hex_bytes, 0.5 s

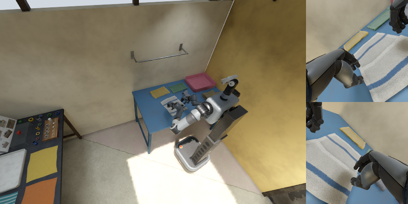R 483 1378 1212, -3 100 6, -58 -7 81, 27, tips 17 27 123, 26 69 125, 6 71 124, -15 71 121. L 304 1374 1104, -2 100 8, 41 8 -91, 28, tips 17 -26 123, 26 -70 125, 6 -71 124, -15 -72 121. Base. Camera 1469, 3 75 66, 100 -5 0

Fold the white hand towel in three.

84A52277980B7FC7E7A97800800800800800800800800800800800800849ADF774800800800AC7800800800800800800800800800800800800800800800
